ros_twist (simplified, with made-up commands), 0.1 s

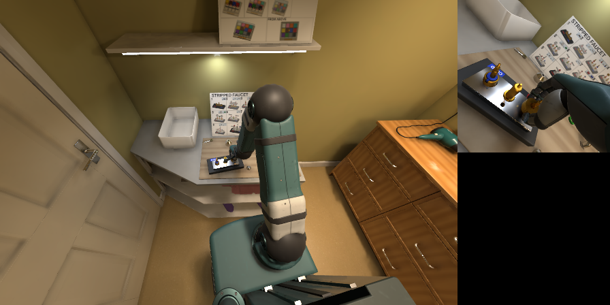R 542 14 72, 1 1 -100, 100 -1 1, 28, tips 15 27 124, 25 69 125, 6 70 125. Base. Head -12 52. Camera 14 157 821, 61 -13 -78, -21 -98 0

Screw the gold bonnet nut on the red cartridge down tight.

twist: {linear: {x: -0.008, y: -0.004, z: -0.004}, angular: {x: 1.04, y: -0.28, z: -1.44}}
gripper: {position: 0.013}
thumb: {thumb_x: 0.000, thumb_y: 0.000, thumb_z: 0.000}
index: {index_x: 0.000, index_y: 0.000, index_z: 0.000}
middle: {middle_x: 0.000, middle_y: 0.000, middle_z: 0.000}
cmd_vel: {linear: {x: 0.000, y: 0.000}, angular: {z: 0.00}}
head: {pan: 0.00, tilt: 0.00}
